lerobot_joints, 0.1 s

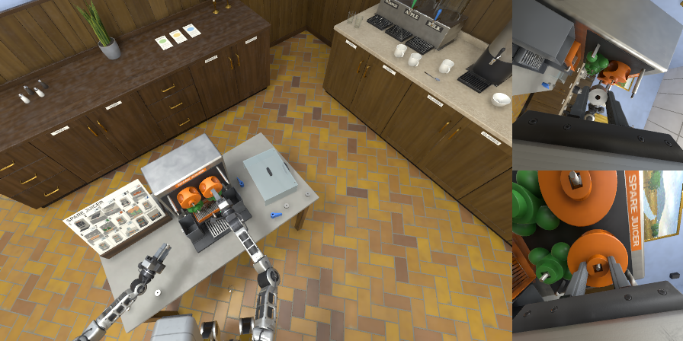R joints 67 15 -48 60 47 -16 -86, 754 -56 386, 87 49 1, 0 0 100, 37. L joints 50 74 -69 117 -70 -13 -113, 524 209 299, 82 -57 -1, 14 20 97, 30. Torso joints 407. Base. Camera 190 -286 1574, 49 0 -87, -10 -99 -6
{"right_j1.pos": 66.7, "right_j2.pos": 15.2, "right_j3.pos": -47.8, "right_j4.pos": 59.9, "right_j5.pos": 46.7, "right_j6.pos": -15.8, "right_j7.pos": -85.6, "right_grip.pos": 34, "left_j1.pos": 50.1, "left_j2.pos": 73.9, "left_j3.pos": -69.0, "left_j4.pos": 116.7, "left_j5.pos": -70.1, "left_j6.pos": -13.2, "left_j7.pos": -112.5, "left_grip.pos": 28, "t1.pos": 406.8, "forward.pos": 0.0, "left.pos": 0.0, "turn_left.pos": 0.0}

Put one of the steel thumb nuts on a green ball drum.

{"right_j1.pos": 68.7, "right_j2.pos": 13.4, "right_j3.pos": -49.3, "right_j4.pos": 55.5, "right_j5.pos": 51.4, "right_j6.pos": -13.9, "right_j7.pos": -89.7, "right_grip.pos": 0, "left_j1.pos": 50.0, "left_j2.pos": 73.9, "left_j3.pos": -68.9, "left_j4.pos": 116.7, "left_j5.pos": -70.5, "left_j6.pos": -13.2, "left_j7.pos": -112.2, "left_grip.pos": 19, "t1.pos": 407.3, "forward.pos": 0.0, "left.pos": 0.0, "turn_left.pos": 0.0}
